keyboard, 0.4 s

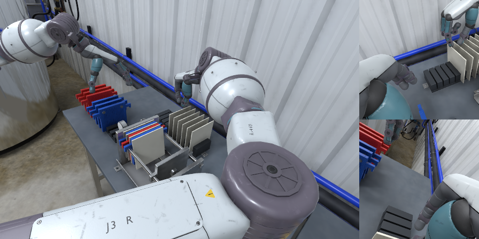R 46 428 712, -4 100 7, -49 -8 87, 3, tips 22 41 153, 24 75 155, 9 54 93. L -246 392 731, 18 94 -29, -78 -4 -62, 119, tips 21 20 148, 30 -136 150, 6 -137 151. Base. Camera 605, 5 59 80, 100 -9 0

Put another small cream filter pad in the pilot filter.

L> a44 f6 w29 i4 j2
